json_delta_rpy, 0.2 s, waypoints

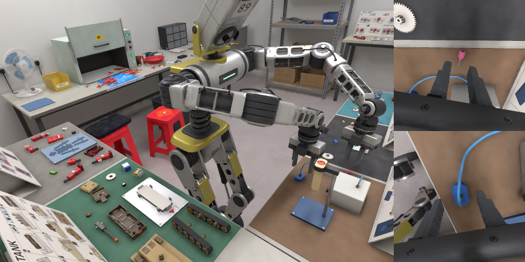R 406 55 55, -1 0 -100, 99 -10 -1, 52. L 540 188 62, -4 -17 -98, 97 -23 0, 26. Base. Camera 616 -723 669, -60 62 -51, 75 66 -8

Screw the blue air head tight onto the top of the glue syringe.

{"right": {"position": {"x": 0.2, "y": -6.6, "z": -23.5}, "rotation": {"roll": 0.0, "pitch": 0.0, "yaw": -0.1}}, "left": {"position": {"x": 0.1, "y": -0.1, "z": -0.1}}}
